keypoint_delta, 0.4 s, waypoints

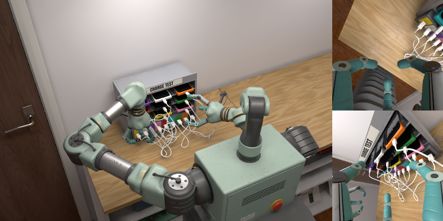R 81 1045 1201, -78 28 56, 22 96 -16, 110, tips 0 -63 147, 54 31 147, -55 31 147. L -139 1065 1047, 0 100 0, -6 0 100, 48, tips 0 32 133, 27 -16 133, -28 -16 133. Base. Camera 1253, -2 66 75, 100 3 0

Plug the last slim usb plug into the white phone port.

R493474505500495501502504500t500501499i500500500m500500500 L500500500501500504501500495t500500500i500501500m500500500 B500500500
